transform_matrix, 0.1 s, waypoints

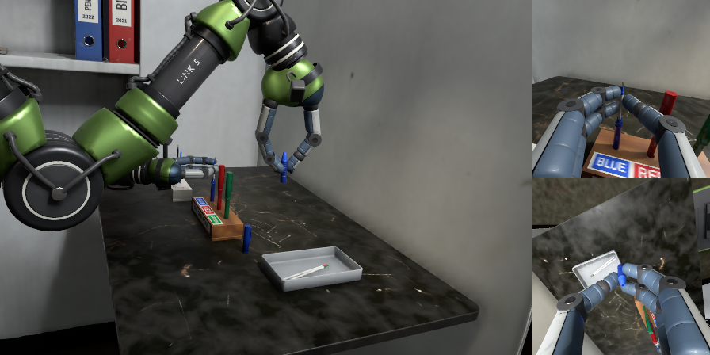R 587 -122 1000, 0 0 -100, -98 21 0, 0, tips 0 -9 146, 12 10 147, -12 6 145. L 556 251 880, 97 26 0, 26 -97 1, 1, tips 0 9 146, 12 -9 147, -12 -9 147. Base. Camera 347 -709 1161, 33 90 -29, 94 -31 9
right matrix: -0.207 -0.978 0.003 0.587 -0.978 0.207 0.000 -0.122 0.000 -0.003 -1.000 1.000; gripper: 0.000; thumb: 0.000 -0.009 0.146; index: 0.012 0.010 0.147; middle: -0.012 0.006 0.145
left matrix: 0.002 0.257 0.966 0.556 0.012 -0.966 0.257 0.251 1.000 0.011 -0.005 0.880; gripper: 0.001; thumb: 0.000 0.009 0.146; index: 0.012 -0.009 0.147; middle: -0.012 -0.009 0.147
base: 0.000 0.000 0.000

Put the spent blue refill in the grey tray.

right matrix: -0.211 -0.978 0.000 0.588 -0.978 0.211 0.000 -0.122 0.000 0.000 -1.000 1.000; thumb: 0.000 -0.006 0.145; index: 0.012 0.003 0.144; middle: -0.012 0.005 0.145
left matrix: 0.005 0.258 0.966 0.557 0.001 -0.966 0.258 0.251 1.000 -0.001 -0.005 0.885; gripper: 0.000; thumb: 0.000 0.007 0.145; index: 0.012 -0.007 0.146; middle: -0.012 -0.007 0.146
base: 0.000 -0.001 0.000
